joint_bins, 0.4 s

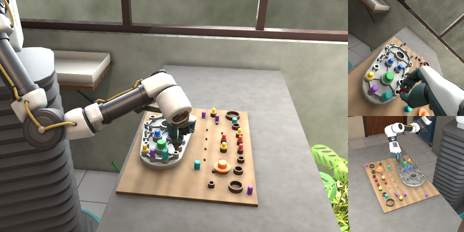R joints 17 29 93 63 -87 -56, 474 -297 95, 3 4 -100, 47 88 5, 2, tips 15 37 124, 25 55 125, 6 53 125, -10 40 58, -21 40 52. Torso joints 418. Base. Camera 205 -1111 687, 26 82 -50, 95 -30 0

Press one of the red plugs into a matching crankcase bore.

127 126 128 126 128 127 0 128 128 128 128 127 128 128 128 128 128 129 127 128 129 128 128 128 128 128
